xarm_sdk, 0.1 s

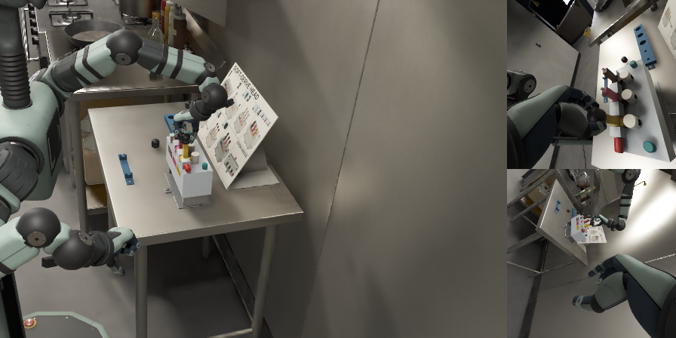R 341 -386 1117, 34 17 -93, 31 91 28, 28, tips 13 11 104, 13 67 106, 5 37 62, -8 34 55. L 467 170 1084, 0 1 -100, 80 -61 0, 23, tips 12 -22 105, 20 -57 105, 5 -57 106, -8 -36 47. Base. Camera 434 -1265 1954, 14 82 -56, 99 -10 10
right.set_servo_cartesian([340.7, -385.9, 1117.2, 163.4, 15.1, 157.0])
right.set_gripper_position(297)
right.move_thumb(12.5, 11.3, 104.4)
right.move_index(12.7, 67.4, 105.7)
right.move_middle(4.8, 36.7, 62.1)
right.move_ring(-8.3, 33.7, 55.3)
left.set_servo_cartesian([466.7, 169.7, 1083.7, -179.8, -0.2, 52.7])
left.set_gripper_position(239)
left.move_thumb(12.1, -21.8, 104.5)
left.move_index(20.3, -56.7, 104.9)
left.move_middle(5.0, -57.4, 105.5)
left.move_ring(-8.4, -35.9, 46.9)
base.move(0.0, 0.0, 0.0)

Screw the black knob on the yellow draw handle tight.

right.set_servo_cartesian([341.5, -383.4, 1117.8, 163.5, 15.2, 157.1])
right.set_gripper_position(304)
right.move_thumb(12.5, 10.9, 104.4)
right.move_index(12.7, 66.7, 105.3)
right.move_middle(4.8, 37.1, 61.5)
right.move_ring(-8.3, 33.9, 55.1)
left.set_servo_cartesian([467.7, 172.5, 1083.5, -179.7, -0.2, 52.6])
left.set_gripper_position(80)
left.move_thumb(11.1, -31.0, 102.4)
left.move_index(20.0, -54.1, 104.2)
left.move_middle(4.9, -51.3, 103.5)
left.move_ring(-8.4, -35.7, 47.1)
base.move(0.0, 0.2, 0.0)
